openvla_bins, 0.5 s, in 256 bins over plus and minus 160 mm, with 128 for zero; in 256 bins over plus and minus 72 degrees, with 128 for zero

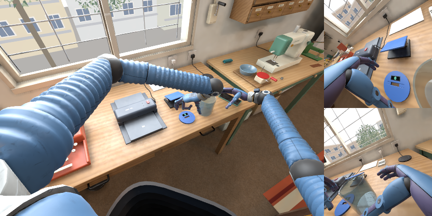R 377 -53 964, -91 40 13, -22 -71 66, 116, tips 15 -27 139, 23 111 142, 6 111 142, -11 112 137. L 160 13 917, 0 68 73, 95 23 -22, 116, tips 15 27 139, 24 -111 142, 6 -111 142, -9 -31 71. Camera 761, 0 -68 -73

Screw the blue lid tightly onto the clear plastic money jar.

101 138 136 127 128 127 255 128 135 130 128 124 129 128 126 128 128 126 128 127 141 149 128 128 128 255 128 122 130 128 132 129 128 132 128 128 128 126
